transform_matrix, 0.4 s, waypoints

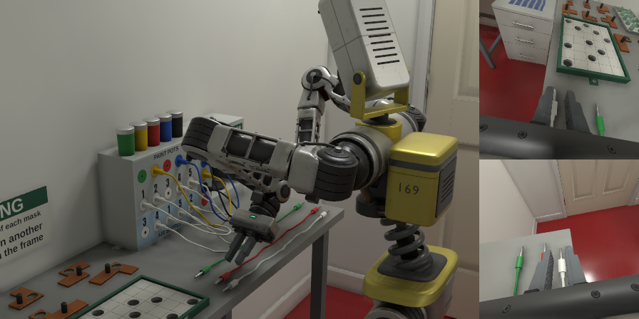R 292 -275 76, 7 -82 -57, -100 -7 -1, 19. L 299 205 75, 7 82 -57, 100 -8 1, 19. Base. Camera -439 1338 756, 51 -80 -31, -84 -54 0
right matrix: 0.032 -0.997 0.065 0.292 -0.572 -0.072 -0.817 -0.275 0.820 -0.011 -0.573 0.076; gripper: 0.019
left matrix: 0.035 0.997 0.069 0.299 0.572 -0.076 0.817 0.205 0.819 0.011 -0.573 0.075; gripper: 0.019
base: 0.000 0.000 0.000

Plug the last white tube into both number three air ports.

right matrix: 0.013 -1.000 0.009 0.299 -0.573 -0.015 -0.819 -0.277 0.820 0.005 -0.573 0.016
left matrix: 0.009 1.000 0.009 0.300 0.575 -0.012 0.818 0.203 0.818 -0.002 -0.575 0.016
